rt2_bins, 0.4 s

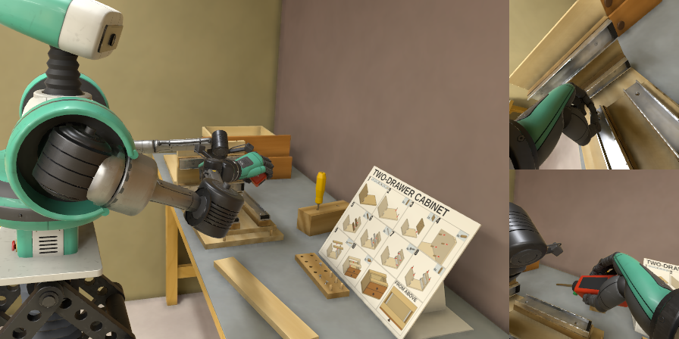R 553 284 203, 52 55 -65, 78 -1 63, 36, tips 16 19 125, 21 69 125, 5 69 125, -12 69 121, -28 65 109. L 493 488 84, 1 1 -100, -7 -100 -1, 0, tips 17 -38 107, 19 -52 108, 7 -45 65, -10 -42 58, -21 -42 52. Base. Camera 6 -988 646, 37 88 -30, 92 -38 5

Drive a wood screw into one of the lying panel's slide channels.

0 128 128 166 100 137 164 200 127 128 128 128 128 128 128 129 129 128 128 128 128 128 128 129 114 153 126 103 104 255 128 128 128 128 128 128 128 128 128 128 128 128 128 128 128 128 128 128
